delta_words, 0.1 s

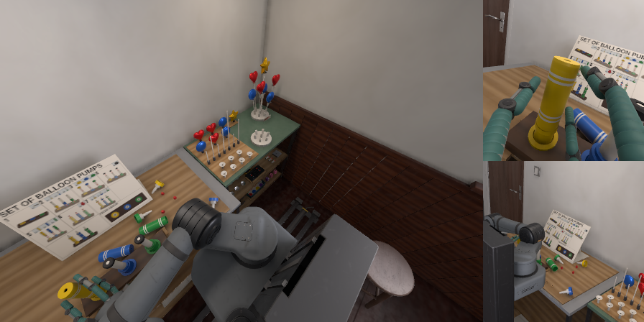R -551 699 13, -92 -2 39, 21 -86 46, 82. Base. Camera 846, 0 78 63, 100 0 0

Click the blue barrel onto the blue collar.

R right 3 up 2 near 1 B500500500
